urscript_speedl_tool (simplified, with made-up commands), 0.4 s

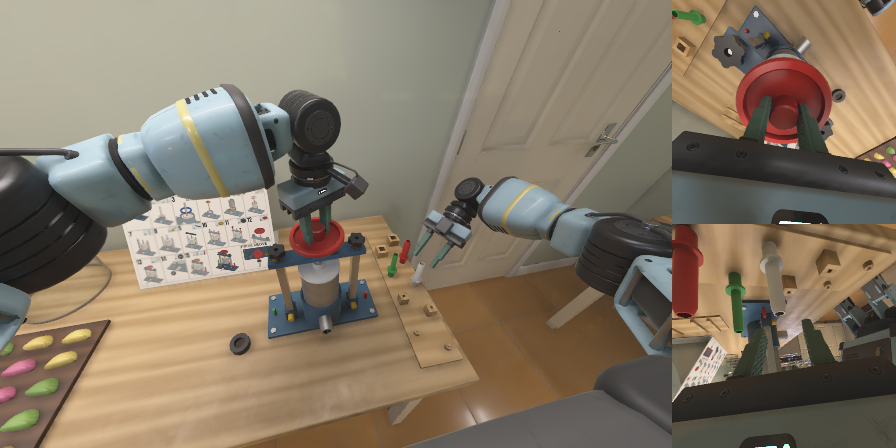R 246 468 416, -57 70 -43, 61 0 -79, 44. L -38 298 331, 0 100 1, -74 1 -67, 31. Base. Head -12 40. Camera 1364, 0 64 77, 100 0 0

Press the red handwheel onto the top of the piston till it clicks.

right: speedl(in_tool([0.000, 0.000, 0.000, 0.00, 0.00, 0.00]), a=5)
right: rq_move(153)
left: speedl(in_tool([0.000, 0.001, -0.037, 0.02, -0.02, 0.01]), a=5)
left: rq_move(255)
set_base([0.000, 0.000, 0.000])
set_head([0.00, 0.00])
